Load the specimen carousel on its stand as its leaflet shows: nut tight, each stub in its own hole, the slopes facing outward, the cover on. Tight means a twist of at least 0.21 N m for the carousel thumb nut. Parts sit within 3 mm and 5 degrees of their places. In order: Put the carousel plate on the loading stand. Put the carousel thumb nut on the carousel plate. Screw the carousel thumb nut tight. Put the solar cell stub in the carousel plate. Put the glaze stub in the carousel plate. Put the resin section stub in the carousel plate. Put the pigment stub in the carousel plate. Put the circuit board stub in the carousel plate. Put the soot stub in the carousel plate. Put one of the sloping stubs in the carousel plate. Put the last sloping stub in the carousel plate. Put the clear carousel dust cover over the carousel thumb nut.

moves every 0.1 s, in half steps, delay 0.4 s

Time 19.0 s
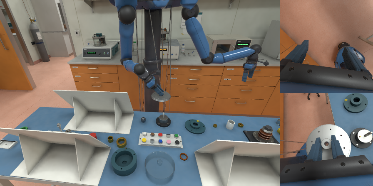C531 R534634462566574490485499401027e468600543 L709636511507600495418503442094e628594525

R497498459
R498500435
R500500420
R499500412500502500500
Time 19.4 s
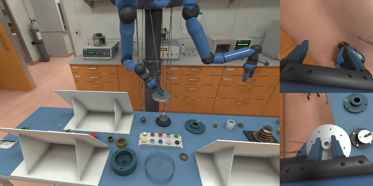C531 R534635462566575490485500401027e469601542 L709636511507600495418503442094e628594525

R497502411
R495504414
R496504422
R496506441
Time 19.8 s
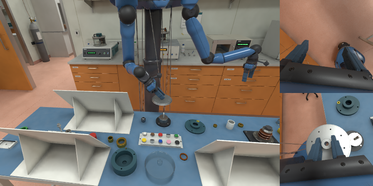C531 R534635447566574490485500401027e475604527 L710636511507600495418503442094e628594525

R498508460
R499512482
R500514497500502500500
R499516502
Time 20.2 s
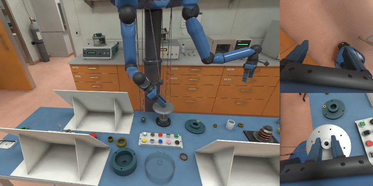C531 R533636428566574490484500401027e479605511 L709636510507600495418503442094e628594525

R499514502
R499508502
hold
hold
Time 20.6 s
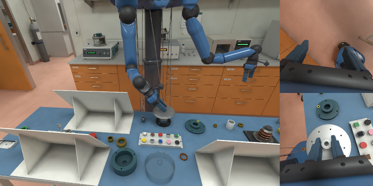C531 R533640425566574489484500401027e479605509 L709636510507600495418503442094e628594525

hold
hold
hold
R499496502
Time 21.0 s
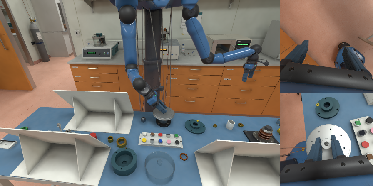C531 R533642425566574489483500401027e479605509 L709636511507600495418503442094e628594525

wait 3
R502520501
R502542501
R499540502
R500526500
R500512500
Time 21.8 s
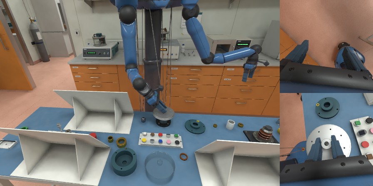C531 R533642425566574489483500401027e479605510 L709636511507600495418503442094e628594525

hold
hold
hold
R499502502500500500516 L486502479500502500476
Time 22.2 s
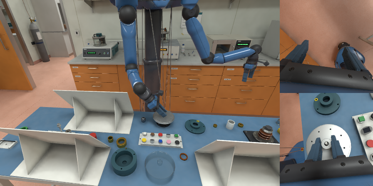C531 R534650425566574489484500401027e479605510 L709636510507600495418503442094e628594525

R500500503 L472506455500506500500
R500484500 L458510433503514500500
R500468500 L448510420503520500500
R500460500 L443512414502526501500
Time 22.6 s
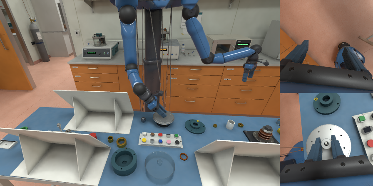C531 R534650425566574489483500401027e479605510 L708636509507600495418503443094e627594525

R497458498 L445514412502530501500
R482448488496502502500 L445512412502532501500
R463438478492506507500 L443512411503534502500
R450430470488510511500 L445512412503536502500
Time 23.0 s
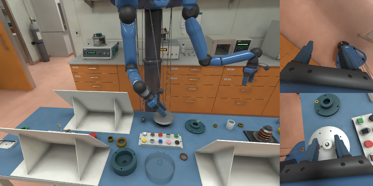C531 R534644425566574489483500401043e479605510 L698639492506600496411504455070e620597520

R442428464484512513500 L445512412502538501500
R437428460482514516500 L443512411502538501500
R434428458481518518500 L443514411502538501500
R431428458478520518500 L445514412502536501500
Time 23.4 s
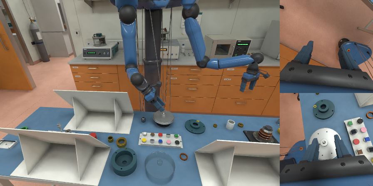C531 R526631421562577482479493402043e479605508 L685642472504600498402504480070e615598514

R431430458477520520500 L445514412502536501500
R431430458477520523500 L445514412500536503500
R430428457477520523500 L445514412500534503500
R430428457477520523500 L445514412502532501500
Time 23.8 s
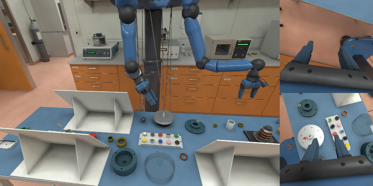C531 R512615412548579462469475408043e479604505 L673645452503600499400503509070e612597506

R427430457477522523500 L445514412502530501500
R426430459477520523500 L446516414500528503500
R427428460478520521500 L450516419499522502500
R427428460479520519500 L459514436499514502500
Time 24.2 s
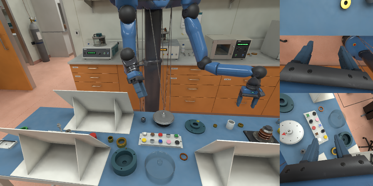C531 R496599402527577443461454420043e478603498 L660648432501600500407501536070e611594496

R427432460481518518500 L472514458
R429434461483514518500 L486508479
R432440464486512514500
R446460472490510510500
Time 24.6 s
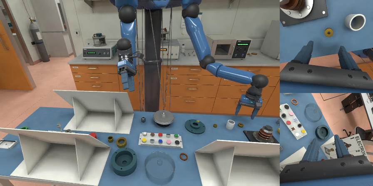C531 R480583393506569428459436435043e477601490 L649652415500600501414500551070e611588485

R462480480
R480492489
L500498500500502500500
hold
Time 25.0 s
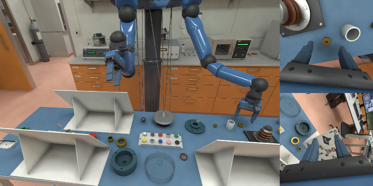C531 R465571385492561421461425446043e475598481 L648653412500600500414500551070e611586483

hold
L502500501
hold
hold
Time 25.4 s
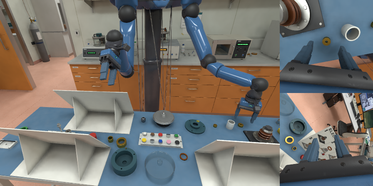C531 R463570383491560421461425447043e474597479 L648653412500600500414500552070e611586483

L502500501
hold
R499498502
hold
L500498500
R500500500 L498514499500500500470
L496540499
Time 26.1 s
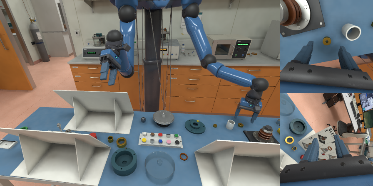C531 R463570383491560421461425447043e474597479 L648653413500600500414500552070e611586483

L497548500500498500500
L499536502
L500524500498500499500
L500522500
L499516502
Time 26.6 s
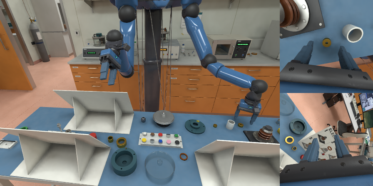C531 R463570383491560421461425447043e474597479 L648659412500600500414500552063e611585481

hold
L500500500
L500500500500500500460
hold
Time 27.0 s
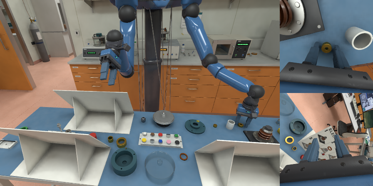C531 R463570383491560421461425447043e474597479 L648665412500600500414500551040e611585481

hold
hold
hold
hold
hold
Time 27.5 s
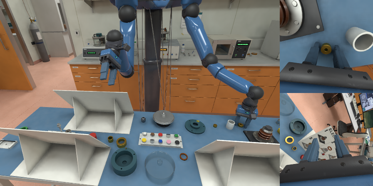C531 R463570383491560421461425447043e474597479 L647665412500600500414500551034e611585481

hold
hold
L500498500
hold
L498498499
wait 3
L500478500
L497454500
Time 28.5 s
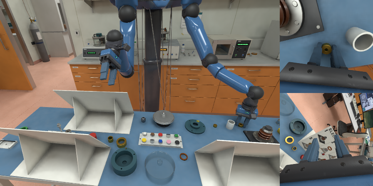C531 R463570383491560421461425447043e474597479 L647665412500600500414500551027e611585481

L479442504500504500500
L454440507500508500500
L427446508502514501500
L407456510502518501500
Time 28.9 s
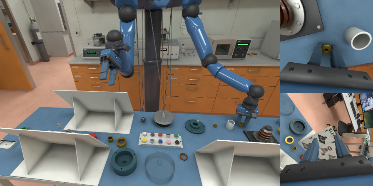C531 R463570383491560421461425447043e474597479 L647660412500600499414501551027e611586482

L398468513502522501500
L395474513502526501500
L393480512502528501500
L393484512500528500500
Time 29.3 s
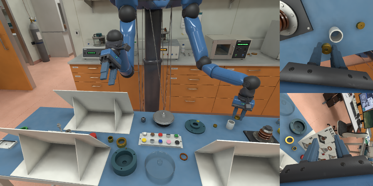C531 R463570383491560421461425447043e474597479 L633648414500600499420501559027e602592488

L392486514500528500500
L392488514502530501500
L392490514502530501500
L393492512502530501500
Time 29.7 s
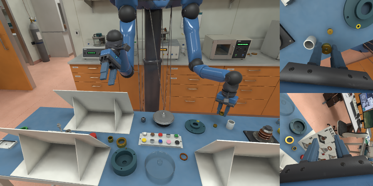C531 R463570383491560421461425447043e474597479 L609643416501600499433501575027e593597494

L393492512502530501500
L393494512499530502500
L393494512499528502500
L393496512502528501500
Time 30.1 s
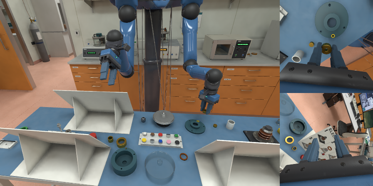C531 R463570383491560421461425447043e474597479 L585641419501600500452500588027e585599497

L393498512502526501500
L393500512499524502500
L396500512499520502500
L402500511500518500500
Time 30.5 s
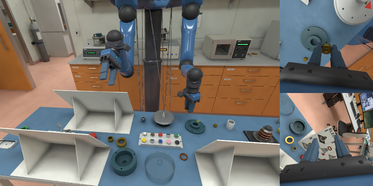C531 R463570383491560421461425447043e474597479 L562640422500600500473500596027e577598498

L421504509500512500500
L447508506
L473512504
L493514502
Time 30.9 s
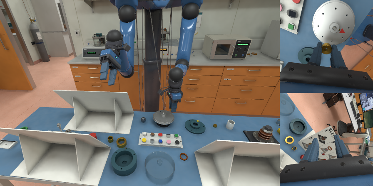C531 R463570383491560421461425447043e474597479 L541640424500600500487500599027e572597497

L502510501
hold
hold
hold
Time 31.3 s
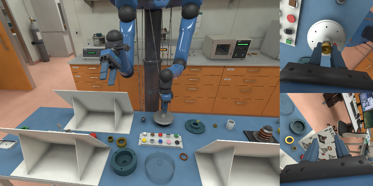C531 R462570383491560421461425447043e474597479 L531643425501600500491500600027e566596496

L500506500500502500500
L500512500
L500514500
L502512501
L499510502500500503500
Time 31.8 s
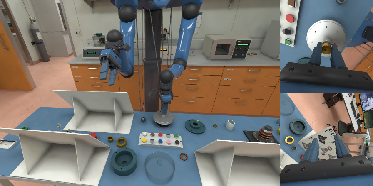C531 R463570383491560421461425447043e474597479 L531644425500600500491501600027e567596496

hold
hold
L498500499500500500500
hold
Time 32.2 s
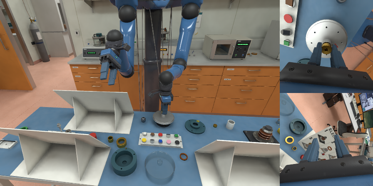C531 R463570384491560421461425447043e474597479 L531646425500600500491500600027e567596496

L498500499500508500500
L498500499500546500500
L498500499500588500500
L497500500500606500500
L497500500500610500500
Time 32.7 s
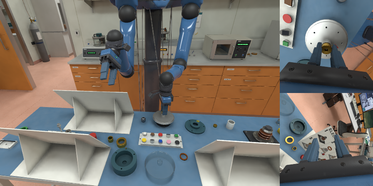C531 R463570383491560421461425447043e474597479 L531647425500600500492500600027e567596496

L497500500500610500500
L497500500500610500500
L497500500500612500500
L499500502500612500500
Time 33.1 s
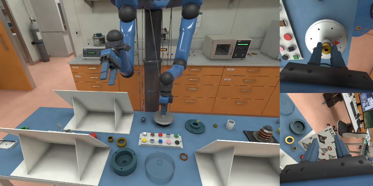C531 R463570383491560421461425447043e474597479 L531647425500600500554500584027e567596496

L499500502500610500500
L499500502500610500500
L499500502500610500500
L500500500500610500500
